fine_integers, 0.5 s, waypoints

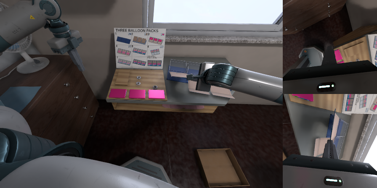R 670 -132 129, 72 10 -69, 68 9 72, 0. L 469 468 212, 1 0 -100, 100 -1 1, 0. Base. Head 18 50. Camera 127 24 546, 61 19 -77, 30 -95 0
67020,-13181,12919,16416,18796,8102,38,46856,46800,21153,22218,22106,52,0,0,0,0,3076,8694

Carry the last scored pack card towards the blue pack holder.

69813,-13203,10444,16346,18751,8009,0,46813,46816,21195,22195,22160,39,0,-5,11,3,3076,8694
